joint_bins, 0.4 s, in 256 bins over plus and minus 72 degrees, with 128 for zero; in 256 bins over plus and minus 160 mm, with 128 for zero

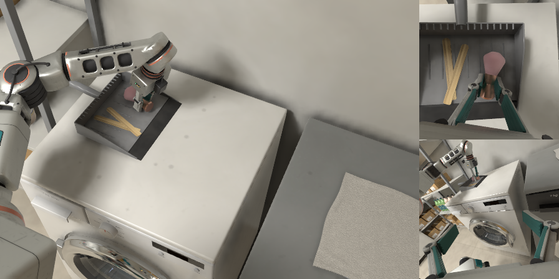R joints 48 45 -21 143 -114 67 -15, 471 -61 916, 22 93 -31, 92 -30 -24, 144. L joints -40 114 67 76 -143 132 77, 591 661 876, -16 26 -95, 87 50 -1, 26. Torso joints 126. Camera 413 -298 1952, 24 56 -79, 94 -35 3

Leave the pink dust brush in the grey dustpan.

128 128 128 128 128 128 128 255 128 128 128 128 128 128 128 93 128
